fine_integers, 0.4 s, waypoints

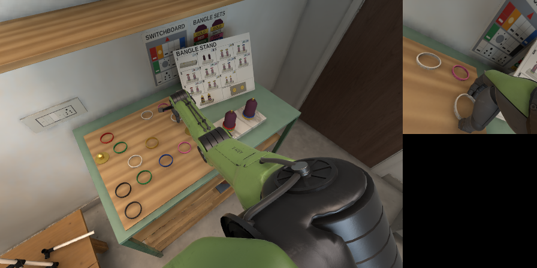R 689 -320 23, 1 0 -100, 93 -36 1, 54, tips 15 12 125, 21 81 126, 4 80 126, -12 76 122. Base. Head -37 53. Camera 109 -44 707, 48 -36 -80, -60 -80 0
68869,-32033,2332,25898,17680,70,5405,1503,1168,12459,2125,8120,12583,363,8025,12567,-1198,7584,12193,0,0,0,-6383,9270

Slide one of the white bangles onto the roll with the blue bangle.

67862,-33670,6900,26771,16561,153,3905,1587,1922,12432,2111,7705,12567,369,7846,12549,-1298,7509,12192,4,0,-5,-6379,9271
